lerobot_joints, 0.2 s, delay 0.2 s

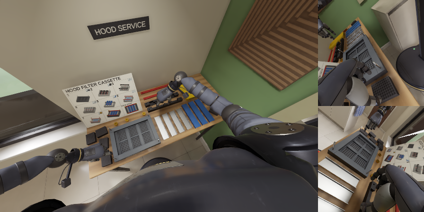R joints 30 36 -37 90 79 -79 -67, 476 -170 138, 0 0 -100, -7 100 0, 42, tips 15 8 124, 15 86 125, 6 44 74, -10 40 66, -22 39 60. L joints 60 73 -116 113 105 -20 -73, 286 257 70, -1 0 -100, -9 100 0, 40, tips 15 -9 125, 15 -85 125, 6 -44 75, -10 -40 66, -21 -39 60. Torso joints 931. Base. Head -18 58. Camera 115 -22 748, 50 -16 -85, -31 -95 0
{"right_j1.pos": 29.7, "right_j2.pos": 36.0, "right_j3.pos": -36.9, "right_j4.pos": 89.6, "right_j5.pos": 78.7, "right_j6.pos": -79.4, "right_j7.pos": -67.2, "right_grip.pos": 44, "right_thumb_x.pos": 14.8, "right_thumb_y.pos": 7.8, "right_thumb_z.pos": 124.4, "right_index_x.pos": 14.8, "right_index_y.pos": 85.7, "right_index_z.pos": 125.2, "right_middle_x.pos": 6.3, "right_middle_y.pos": 43.6, "right_middle_z.pos": 74.4, "right_ring_x.pos": -10.0, "right_ring_y.pos": 40.2, "right_ring_z.pos": 66.4, "right_little_x.pos": -21.6, "right_little_y.pos": 38.7, "right_little_z.pos": 59.9, "left_j1.pos": 60.1, "left_j2.pos": 73.1, "left_j3.pos": -116.0, "left_j4.pos": 112.7, "left_j5.pos": 105.0, "left_j6.pos": -20.5, "left_j7.pos": -73.4, "left_grip.pos": 41, "left_thumb_x.pos": 15.3, "left_thumb_y.pos": -9.3, "left_thumb_z.pos": 124.6, "left_index_x.pos": 15.3, "left_index_y.pos": -84.6, "left_index_z.pos": 125.0, "left_middle_x.pos": 6.2, "left_middle_y.pos": -43.5, "left_middle_z.pos": 74.8, "left_ring_x.pos": -9.6, "left_ring_y.pos": -40.3, "left_ring_z.pos": 66.3, "left_little_x.pos": -21.4, "left_little_y.pos": -39.4, "left_little_z.pos": 60.0, "t1.pos": 931.1, "forward.pos": 0.0, "left.pos": 0.0, "turn_left.pos": 0.0, "pan.pos": -18.1, "tilt.pos": 58.0}

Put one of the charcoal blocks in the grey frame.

{"right_j1.pos": 29.6, "right_j2.pos": 36.1, "right_j3.pos": -36.9, "right_j4.pos": 89.6, "right_j5.pos": 78.7, "right_j6.pos": -79.4, "right_j7.pos": -67.1, "right_grip.pos": 43, "right_thumb_x.pos": 15.3, "right_thumb_y.pos": 7.7, "right_thumb_z.pos": 123.8, "right_index_x.pos": 14.8, "right_index_y.pos": 85.3, "right_index_z.pos": 125.0, "right_middle_x.pos": 6.2, "right_middle_y.pos": 43.6, "right_middle_z.pos": 74.8, "right_ring_x.pos": -10.1, "right_ring_y.pos": 41.0, "right_ring_z.pos": 65.9, "right_little_x.pos": -21.4, "right_little_y.pos": 38.7, "right_little_z.pos": 60.1, "left_j1.pos": 56.9, "left_j2.pos": 72.8, "left_j3.pos": -114.2, "left_j4.pos": 110.0, "left_j5.pos": 110.5, "left_j6.pos": -21.9, "left_j7.pos": -82.7, "left_grip.pos": 42, "left_thumb_x.pos": 15.4, "left_thumb_y.pos": -9.2, "left_thumb_z.pos": 124.6, "left_index_x.pos": 15.6, "left_index_y.pos": -83.9, "left_index_z.pos": 125.2, "left_middle_x.pos": 6.2, "left_middle_y.pos": -43.5, "left_middle_z.pos": 74.9, "left_ring_x.pos": -9.6, "left_ring_y.pos": -40.4, "left_ring_z.pos": 66.3, "left_little_x.pos": -21.3, "left_little_y.pos": -39.4, "left_little_z.pos": 60.1, "t1.pos": 931.1, "forward.pos": 0.0, "left.pos": 0.0, "turn_left.pos": 0.0, "pan.pos": -18.2, "tilt.pos": 57.9}
